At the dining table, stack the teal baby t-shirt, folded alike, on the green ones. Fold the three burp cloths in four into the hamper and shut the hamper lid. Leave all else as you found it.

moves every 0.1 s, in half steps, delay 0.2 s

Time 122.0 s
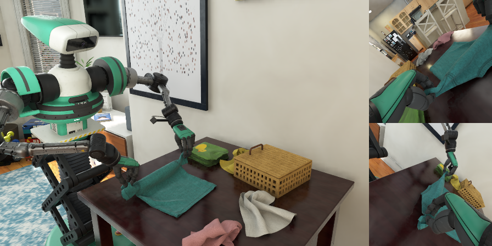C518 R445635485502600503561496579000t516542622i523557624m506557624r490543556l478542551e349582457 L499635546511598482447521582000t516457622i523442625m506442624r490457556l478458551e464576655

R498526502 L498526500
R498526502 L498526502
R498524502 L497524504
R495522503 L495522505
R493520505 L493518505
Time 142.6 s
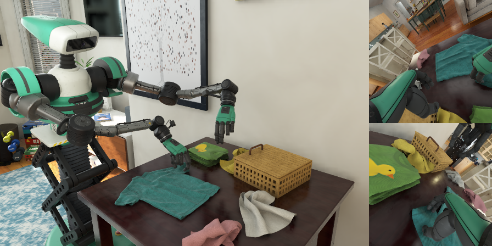C518 R493649544502600498585498447037t514521624i524572625m506574625r490540566l479539559e402590508 L537610530499600500530501595040t515481624i524425625m506425625r490459566l479461560e483579600

Rt501510498i499494499m500494499r500500497l501500497
R500506500t500503500i500497500l500500498
R498506500t500498502m500499501r500500497l500500498
R498508500t500495502i501500501l500500498
Rt499494502r499501497l500501498
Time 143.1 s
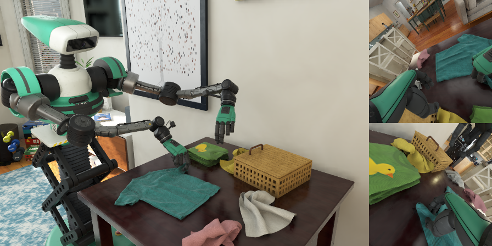C518 R493650543502600498585497447011t516538621i523564623m506565623r491540561l479539555e402590508 L538610530499600500530501595040t515481624i524425625m506425625r490459566l479461560e483579600

R500510500t499494502m500500501r499501499
Rt499494502i500501501m500501501l500501500
Rt499494502r500501501l500500501
Rt499493502i500503501r500500502l500500502
R498510500t499491502i501504501m500502501r500500504l500500503
Rt499489502i501505501m500503501l500499503
R498510500i501505501r500500502l500500503
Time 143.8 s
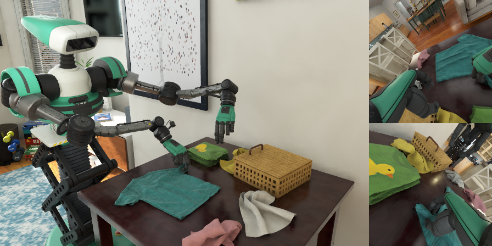C518 R493649543503600498585497447013t516536622i523563624m506565625r490541560l478540554e402590508 L537610530499600500530501595040t515481624i524425625m506425625r490459566l479461560e483579600

Rt500489503i500505501m500503501r500500502
R498510500t500493502i500502500m500501500r500499503l501499503
Rt500500501i500498500m500498500l501499501
R498510500t501506499i500494499m500494498r500500499l501500499
Rt501511497i499493498m500493497r500500497l501500497
Rt502511497i499493499m500493498
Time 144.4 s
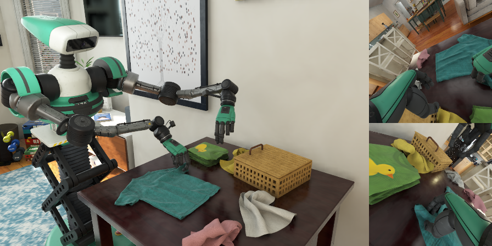C518 R493649544502600498585497447021t515531623i524567625m506568625r490540565l479539559e402590507 L537610530499600500530501595040t515481624i524425625m506425625r490459566l479461560e483579600

Rt501509497i499495499r500500497l501500498
Rm500497500r500500497l500500498
R500508500t500503500m500498500l500500498
Rt500499501i500499500m500499500r500500497l500500498
R498510500t500497502i501500501m500500501l500501498
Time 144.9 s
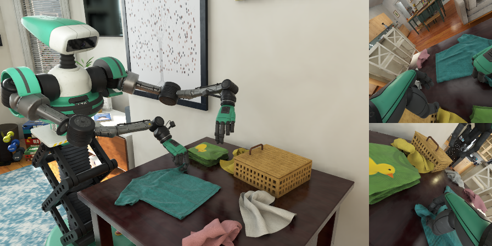C518 R493650543503600498585497447002t516542620i523559624m506559623r490540561l479539555e402590507 L538610530499600500530501595040t515481624i524425625m506425625r490459566l479461560e483579600

Rt500496502r500501498
Rt500495502i501501501m500501501l500501499
Rr500501500l500501500
R500510500t499495502r500500501l500500501
Rt499494502i500501501m500500501r500499508l501498507
Rt499497501i500502501
Rt500504499i500499500m500497499r500500503l500500503
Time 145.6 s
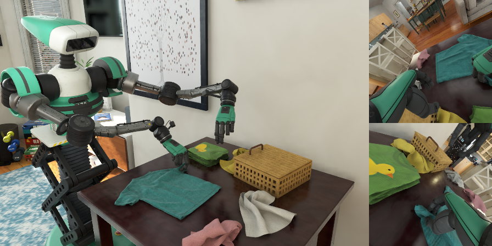C518 R493650543503600498584496447004t516540622i523559624m506560624r490541558l478541553e402590508 L537610530499600500530501595040t515481624i524425625m506425625r490459566l479461560e483579600

R498510500t501510496i499495498m500494497r500500497l500500498
Rt501511496r500500497
Rr500500497l501501497
Rm499495498r500500497l501501498
Rl501501498
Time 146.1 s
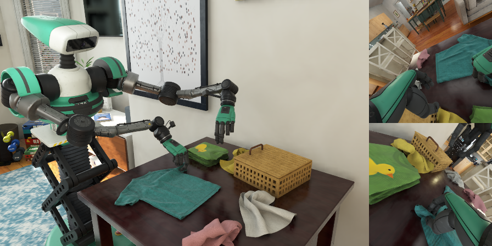C518 R493650543503600498585497447001t516542622i523558624m507558624r491540562l479539557e402590508 L538610530499600500530501595040t515481624i524425625m506425625r490459566l479461560e483579600

Rr500500497l500500498
Rl500500498
Rr499501498l500500498
Rl500501498
hold
Rr500501499l500501499
Rl500501499
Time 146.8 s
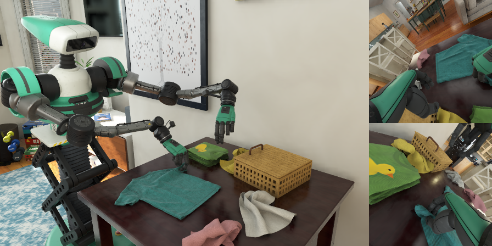C518 R493650543503600498585497447001t516542622i523558624m506558624r490541557l479541551e402590508 L538610530499600500530501595040t515481624i524425625m506425625r490459566l479461560e483579600

Rr500502499
hold
R500502500500500500500
R500500500502500500500
R498496498
R497486495504500499500
R495478495505500497500
R493474493505500497500
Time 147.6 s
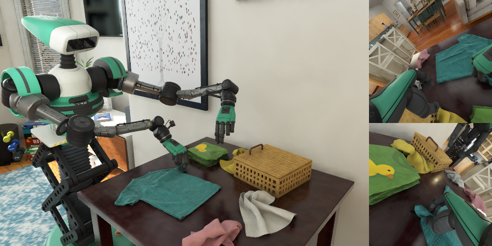C518 R493648543503600499585497447001t516542622i523558624m506558624r490543556l478542551e401590507 L538610530499600500530501595040t515481624i524425625m506425625r490459566l479461560e483579600

R491472492505500497500
R490474488509500494500
R486474485514500492500
R483476483516500491500e479492447
R481478480516500491500e477490447
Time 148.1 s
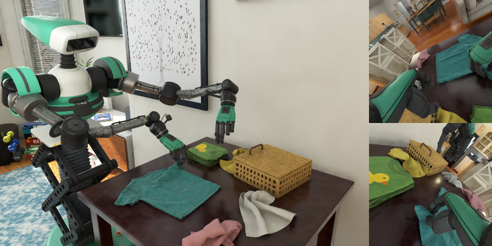C518 R491641541508600506584497446001t516542622i523558624m506557624r490543556l478542551e399590499 L538610530499600500530501595040t515481624i524425625m506425625r490459566l479461560e483579600

R482480478514498492500
R480484478514498492500
R480490478516500491500
R482494478516500489500
R482496478516498489500
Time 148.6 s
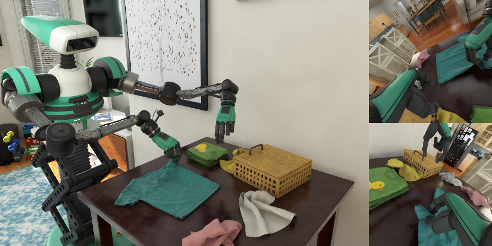C518 R486634536516597520584497446001t516542622i523558624m506557624r490543556l478542551e391591486 L538610530499600500530501595040t515481624i524425625m506425625r490459566l479461560e483579600

R480496478518498491500
R479498480518500491500
R482498478516500489500
R480500478516498489500
R480502478516498491500e456504472
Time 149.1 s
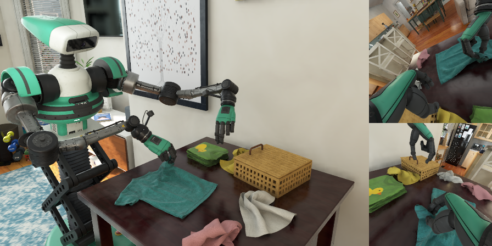C518 R481632530526590535584497446001t516542622i523558624m506557624r490543556l478542551e379595477 L538610530499600500530501595040t515481624i524425625m506425625r490459566l479461560e483579600

R480504478516500491500e456502474
R480506478516500491500
R480510478516498489500
R478514478518498489500
R480514478516500491500
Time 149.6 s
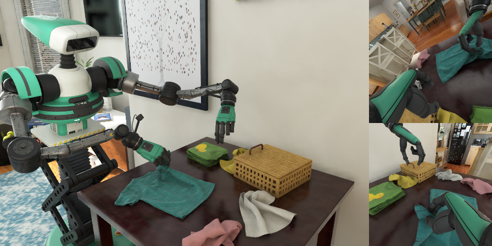C518 R476632525533581548584497446001t516542622i523558624m506557624r490543556l478542551e367597471 L538610530499600500530501595040t515481624i524425625m506425625r490459566l479461560e483579600

R483514481514500492500
R486512485511500494500
R490510488509500496500
hold
R498504498
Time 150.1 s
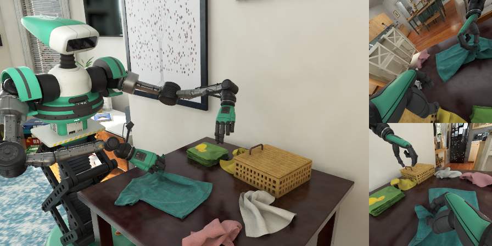C518 R472635520539572557584497446001t516542622i523558624m506557624r490543556l478542551e355600468 L538610530499600500530501595040t515481624i524425625m506425625r490459566l479461560e483579600

hold
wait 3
L498502498500494500500t500501500i500499500m500499500
L495504495498488500500
L493506495498482500500
L491510492500478500500
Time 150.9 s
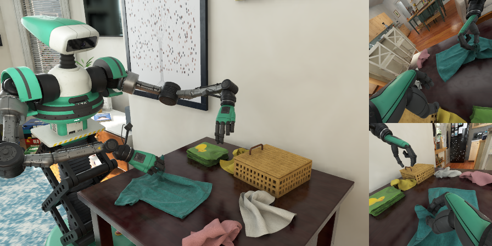C518 R471635519540571558584497446001t516542622i523558624m506557624r490543556l478542551e354600468 L538610530499600500529501596040t515481624i524425625m506425625r490459566l479461560e483579601

L488512488498476500500
L488512488498474500500
L488512488498472500500
L486514487498472500500
L486516487498472500500
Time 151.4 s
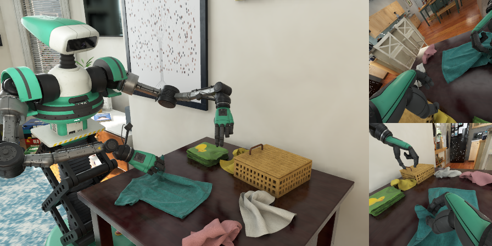C518 R471635519540571559584497446001t516542622i523558624m506557624r490543556l478542551e354600468 L535613528500600498508502600042t515481624i524424625m506425625r490459566l479461560e481585607

L486516485498472500500
L486516485500472500500
L486518487500472500500
L486518487498472500500
L486518485498472500500
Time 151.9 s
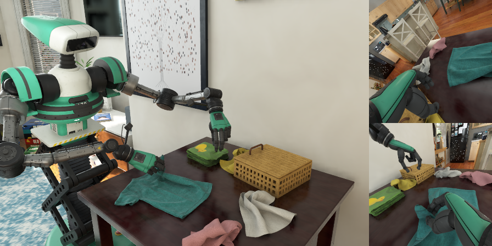C518 R471635519540571558584497446001t516542622i523558624m506557624r490543556l478542551e354600468 L532616524501600497481503598042t515481624i524424625m506425625r490459566l479461560e479589613

L485520483498472500500
L483520483498472500500
L482522485500472500500
L484520485500472500500
L484524485500472500500
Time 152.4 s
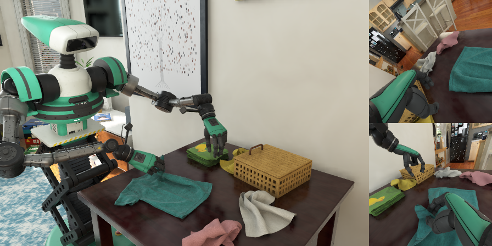C518 R471635519540571558584497446001t516542622i523558624m506557624r490543556l478542551e354600468 L528621520502600496458504591042t515481624i524424625m506425625r490459566l479461560e476593615

L482524485500472500500
L481526482500472500500
L481528482500472500500e495510485
L478528484500472500500
L478528484500472500500
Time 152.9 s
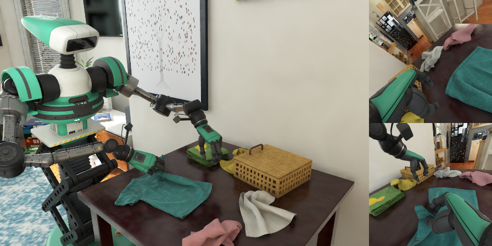C518 R471635519540571558584497446001t516542622i523558624m506557624r490543556l478542551e354600468 L524626516503600497436504576042t515481624i524424625m506425625r490459566l479461560e474597612

L478532484500472500500
L479532482500472500500
L478530484500474500500
L482528487500476500500
L486524489502482500500
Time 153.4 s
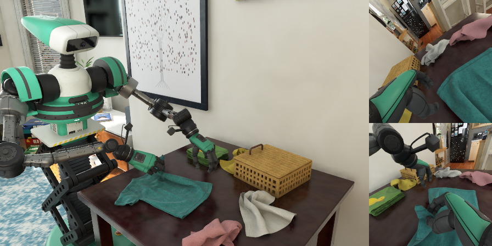C518 R471635519540571558584497446001t516542622i523558624m506557624r490543556l478542551e354600468 L518635510503600497416504554042t515481624i524424625m506425625r490459566l479461560e471602606

L488518490502488500500
L493508495500492500500
hold
hold
hold
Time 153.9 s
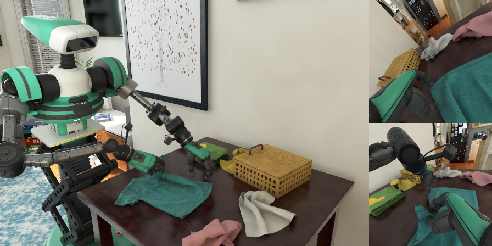C518 R471635519540571558584497446001t516542622i523558624m506557624r490543556l478542551e354600468 L514640508504600498409504541042t515481624i524424625m506425625r490459566l479461560e468605601

L504506501
L506510501
L506514503
L506518503
L506520503
L504520501
